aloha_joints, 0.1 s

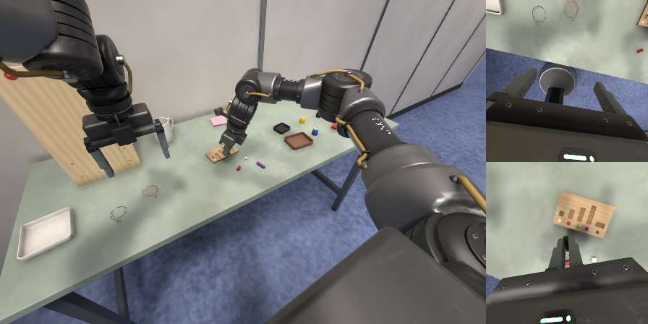R joints 93 39 -98 79 -65 1 96, 665 -293 865, 29 19 -94, 57 -82 0, 9. L joints 140 -12 -139 85 -31 53 -166, 527 -11 1052, 0 0 -100, 0 -100 0, 110. Torso joints 655. Camera 122 -43 1356, 63 -38 -68, -51 -86 0
[2.439, -0.206, -2.420, 1.486, -0.535, 0.918, -2.895, 1.00, 1.627, 0.673, -1.709, 1.379, -1.128, 0.022, 1.680, 0.08, 0.655]

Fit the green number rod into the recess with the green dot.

[2.439, -0.206, -2.420, 1.485, -0.535, 0.918, -2.895, 1.00, 1.596, 0.584, -1.688, 1.225, -1.127, -0.074, 1.885, 0.00, 0.655]
